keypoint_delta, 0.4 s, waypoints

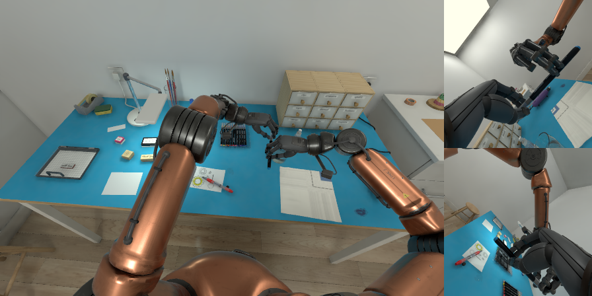R 159 487 382, -51 85 14, -83 -53 19, 5, tips 9 29 104, 19 47 105, 5 47 105, -8 37 47. L 175 486 474, 60 79 -11, -77 61 18, 5, tips 14 -30 105, 19 -48 105, 6 -48 105, -8 -35 48. Camera 1459, 0 76 65, 100 0 0

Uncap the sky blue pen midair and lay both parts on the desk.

R498501493495497499503502497t506519493i499491497m500493497r500500500 L500500508505497499497504501t501480492i499509497m499509496r500499499
